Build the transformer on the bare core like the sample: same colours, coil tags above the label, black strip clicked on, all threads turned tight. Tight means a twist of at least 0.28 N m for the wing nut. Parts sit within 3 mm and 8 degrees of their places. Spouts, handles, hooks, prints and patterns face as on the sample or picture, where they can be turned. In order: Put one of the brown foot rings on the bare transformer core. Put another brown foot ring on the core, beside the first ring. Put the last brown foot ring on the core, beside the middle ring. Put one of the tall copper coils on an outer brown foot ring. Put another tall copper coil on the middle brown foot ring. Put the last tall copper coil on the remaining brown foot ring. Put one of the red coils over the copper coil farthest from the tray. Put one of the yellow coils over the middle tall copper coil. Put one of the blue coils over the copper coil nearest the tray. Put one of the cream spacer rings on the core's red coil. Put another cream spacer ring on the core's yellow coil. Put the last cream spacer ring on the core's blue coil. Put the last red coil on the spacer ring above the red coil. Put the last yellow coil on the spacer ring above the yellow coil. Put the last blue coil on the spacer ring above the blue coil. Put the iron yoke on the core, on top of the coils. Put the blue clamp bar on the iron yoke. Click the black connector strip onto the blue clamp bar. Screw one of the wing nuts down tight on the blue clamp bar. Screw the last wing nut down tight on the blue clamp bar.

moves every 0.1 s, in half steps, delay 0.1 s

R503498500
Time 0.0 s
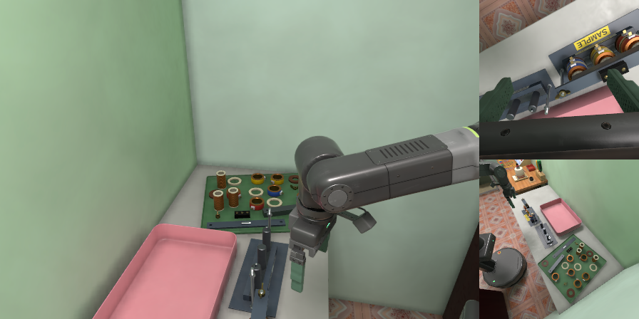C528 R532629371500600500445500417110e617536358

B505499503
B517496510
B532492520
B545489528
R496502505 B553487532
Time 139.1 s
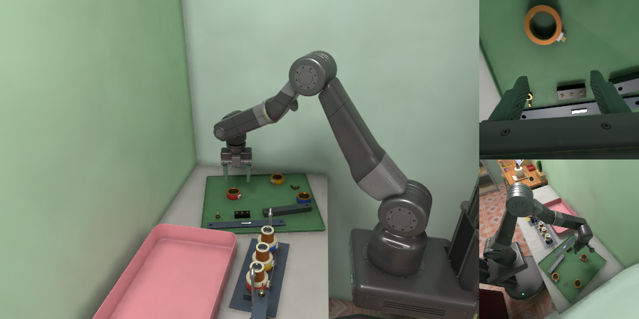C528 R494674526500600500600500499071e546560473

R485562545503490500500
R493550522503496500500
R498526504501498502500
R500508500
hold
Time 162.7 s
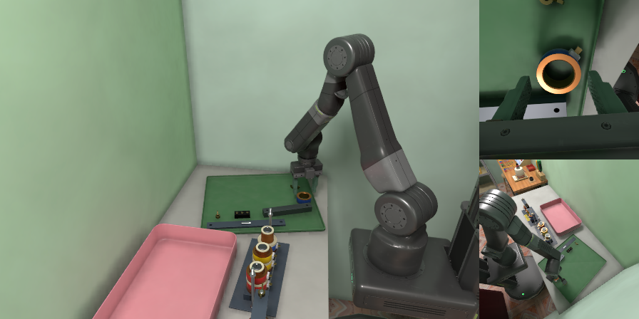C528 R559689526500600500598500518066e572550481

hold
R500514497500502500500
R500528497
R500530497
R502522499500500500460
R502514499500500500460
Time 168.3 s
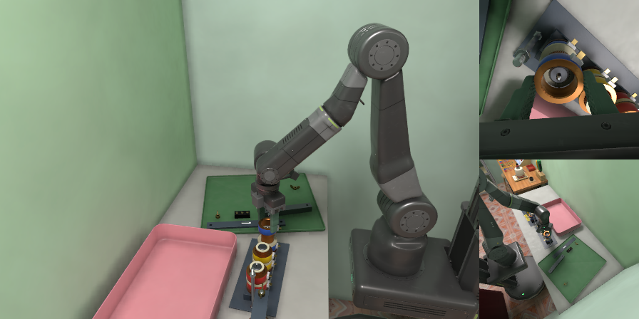C528 R518669453501600500551500414054e572538435

R501528502
R501534502
R502530499
R502522499
hold
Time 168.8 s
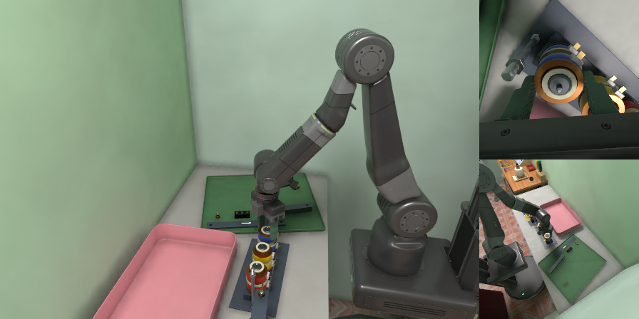C528 R518676453501600500551500414054e565541435

hold
hold
hold
R500500500500500500510
R500500500500500500508
hold
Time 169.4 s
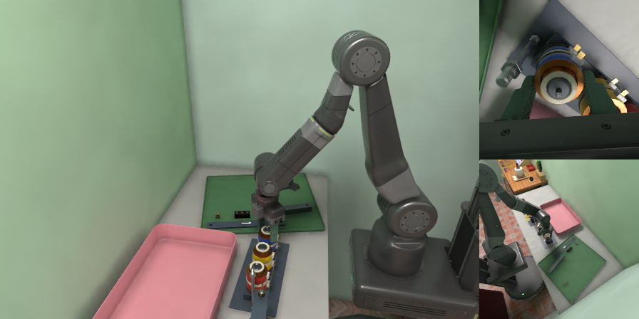C528 R518678453501600500551500414054e564541436

hold
R503498500
hold
hold
hold
R502470499
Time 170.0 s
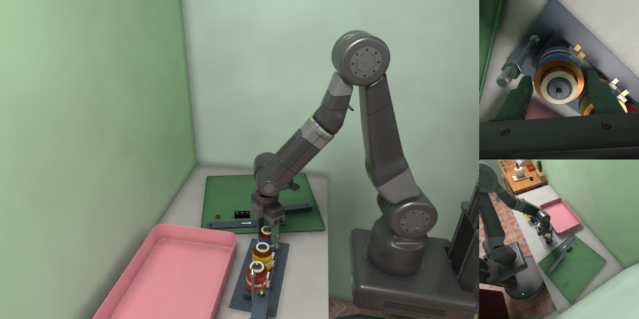C528 R518678454501600500551500414062e564541436

R502440503
R510416517500504500500
R517410537500508500500
R528426564500512500500
R538456588500516500479
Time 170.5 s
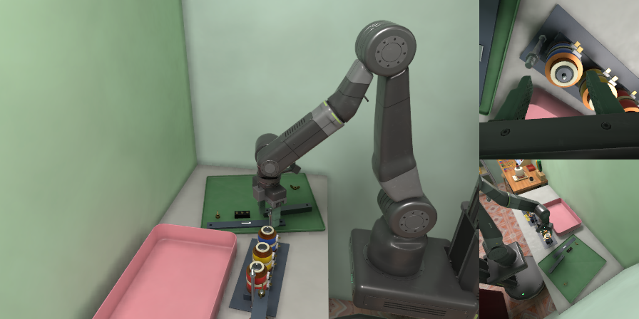C528 R520660459501600500548500412062e582535437

R540486601500520500500
R543508605500520500500
R543526602502520499500
R542538600503518500500
R540550597503518500500
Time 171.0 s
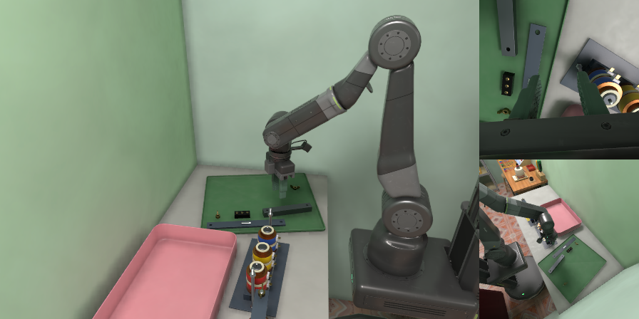C528 R531660485501600499531499405041e581536447

R539560593500518500500
R536572582500516500500
R530578570502512499500
R519570543502508499500
R510556520
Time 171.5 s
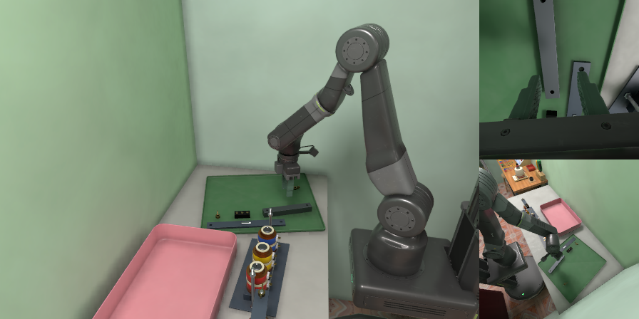C528 R540677507500600499518499402041e569544464

R505532507
R503512500
hold
hold
hold
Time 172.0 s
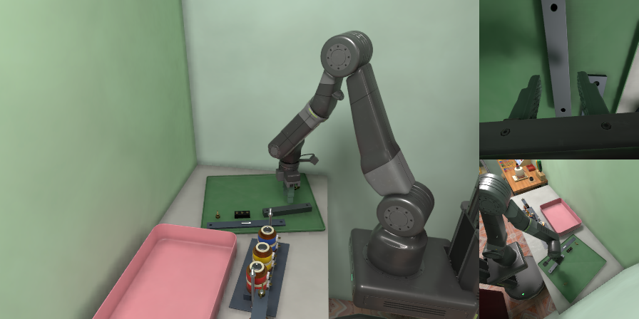C528 R541683508500600499517499402041e566546467

hold
R500498497
hold
R500498497
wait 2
R502516499501502502500
R502534499
R502546499
R500550497
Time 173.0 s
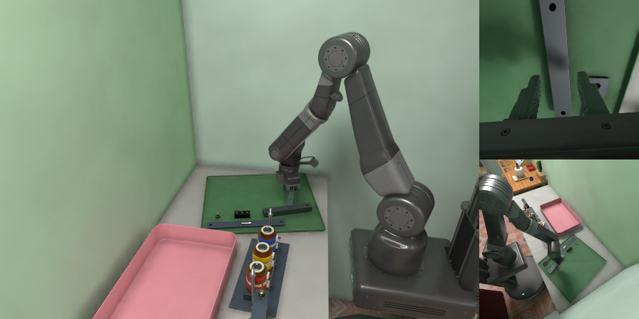C528 R541688508500600500517500401041e562549470

R500542497
R502530499500500500460
R502516499
R502508499
hold
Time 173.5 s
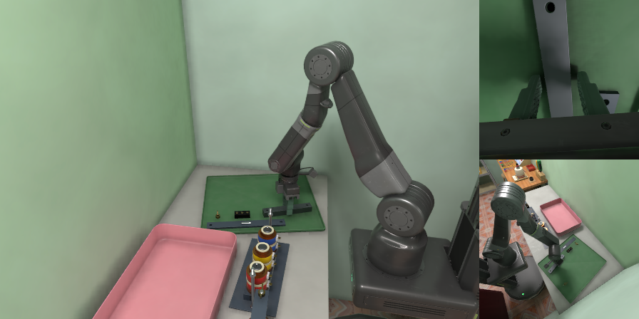C528 R540696508500600500517500401034e557553474

hold
hold
hold
R500470497
R498440494500504500500
R494408482503512500500
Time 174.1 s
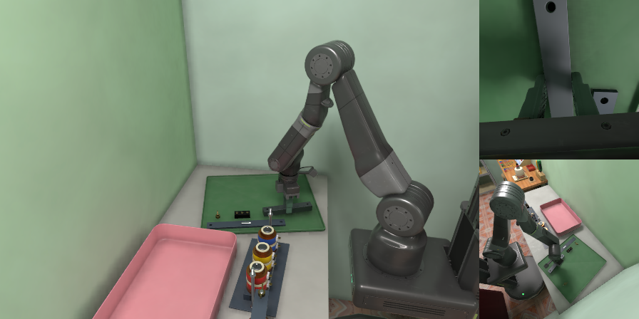C528 R540691508500600500516500401028e561550471

R490390468501524502500
R484390450500538500500
R476402436500548500500
R471418425500556500500
R469428419501562502500
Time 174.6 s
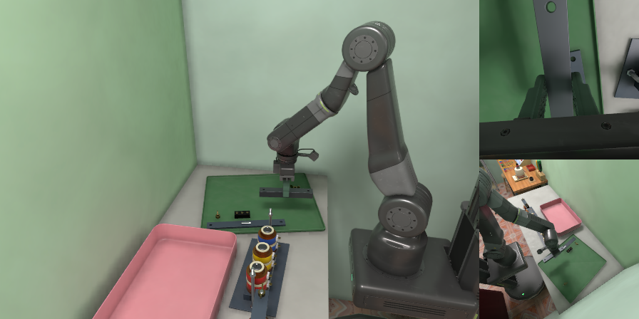C528 R535666494501600500479500402028e578538451

R470438416501566502500
R469448414498566501500
R469458414498566501500
R467466416500566500500
R469472414500566500500
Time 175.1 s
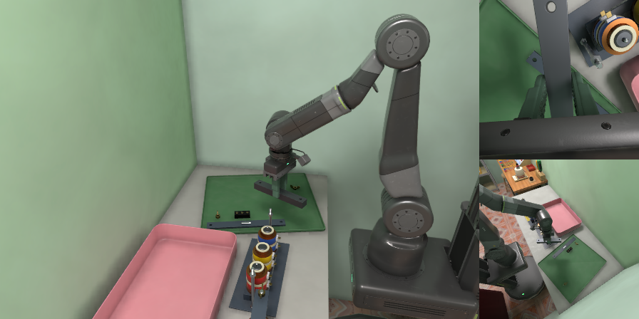C528 R527654472501600501427501432028e588534439

R469478414500566503500
R470484416500566503500
R468492417498564501500
R467500416500564500500
R469512414500566500500
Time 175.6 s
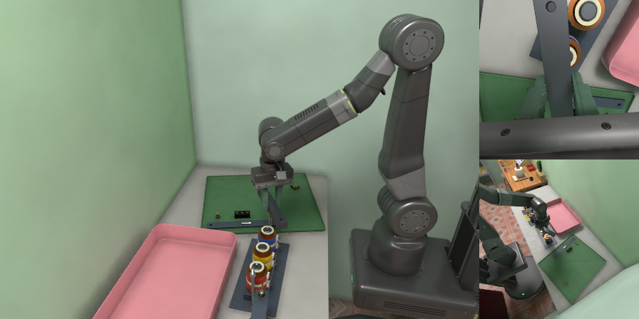C528 R519652450501600501401501486028e587534434

R469532419498562501500
R472550429498554501500
R483556456500536500500
R493550480500516500500
R499528496
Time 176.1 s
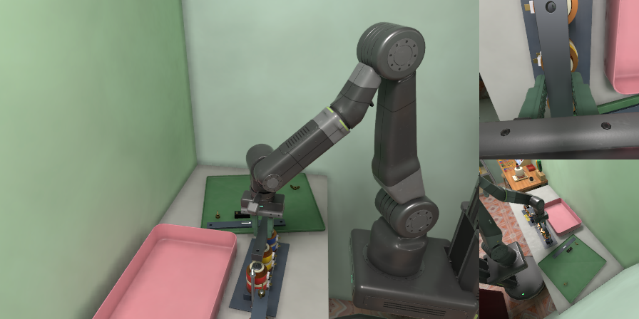C528 R513665435501600501403501525028e574538428

hold
hold
hold
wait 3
R504494502
hold
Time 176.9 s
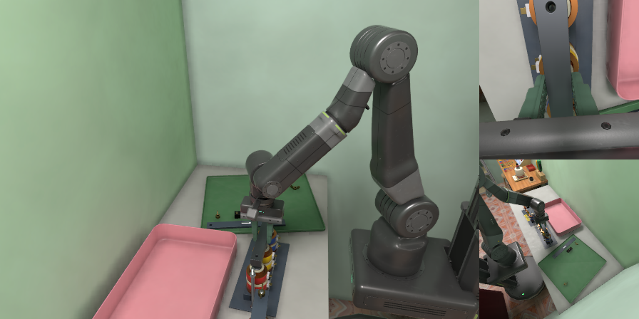C528 R513667435501600500403501526028e573538428

hold
hold
R500498500500500503500
R500502500
R503504500
R503504500
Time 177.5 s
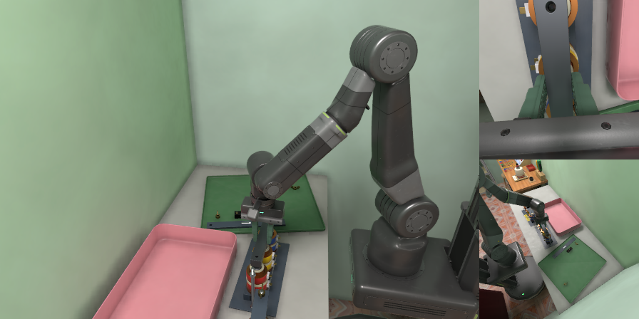C528 R513668435500600500403500526028e573538428

R503506500
R500506500
R500502500
hold
R503496500
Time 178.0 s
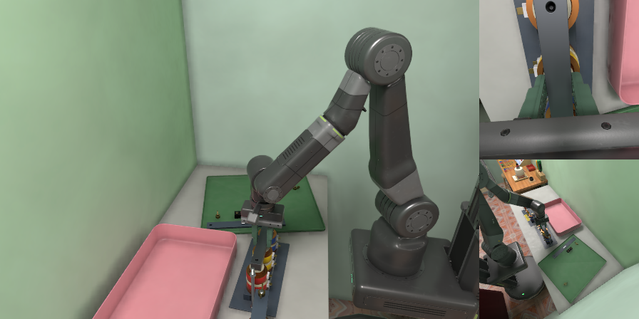C528 R513670435500600500403500526028e570539428

hold
R503500500498500501510
R503500500498500501505
hold
hold
hold
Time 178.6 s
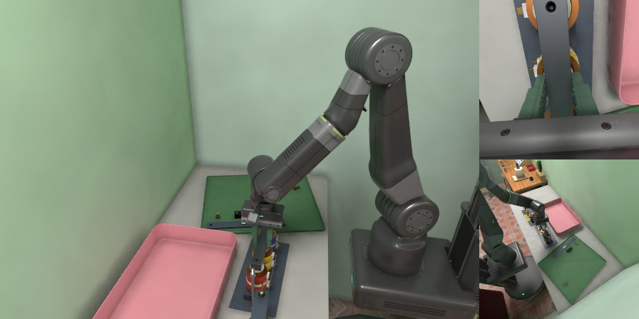C528 R513670435499600500403499526035e570539428

hold
hold
hold
R501472502
R500444507500496500500
R495436528500474500500
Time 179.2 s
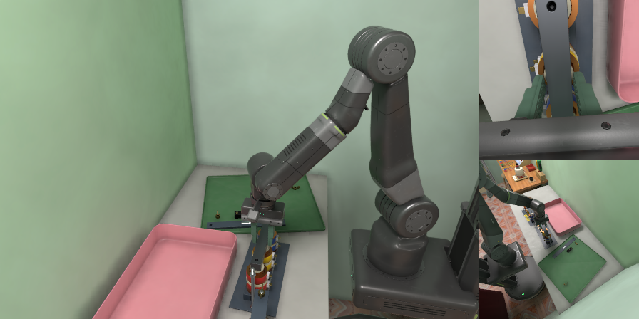C528 R513667435499600499403499525033e572538428

R492446550500452500500
R488462563500440500500
R488480565502438499500
R487494568502436499500
R487500568500436500512
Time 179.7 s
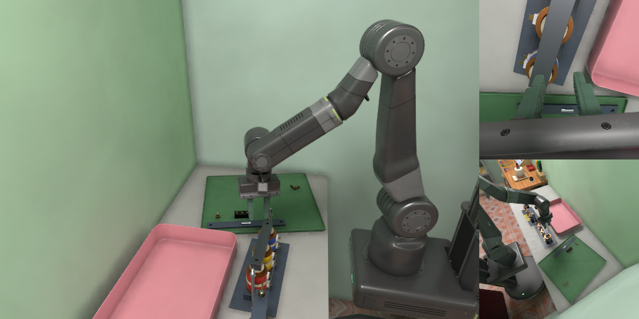C528 R510656451500600499404500473033e577536434

R489506567500436500500
R488510565503434500500
R486514566503434500500
R486518566501436502500
R489524567500436500500
